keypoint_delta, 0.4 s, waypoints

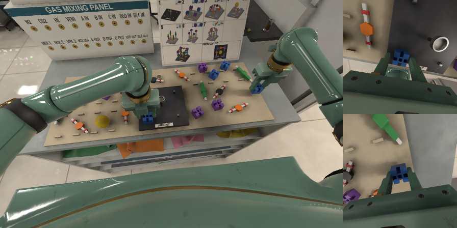R 376 461 383, 1 100 0, 100 -1 8, 36. L -95 445 239, -1 100 0, 99 1 12, 48. Base. Camera 1388, 0 88 48, 100 0 0

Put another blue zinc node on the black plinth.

R409468499510499500490499499 L423480547505499487495499515 B500500500
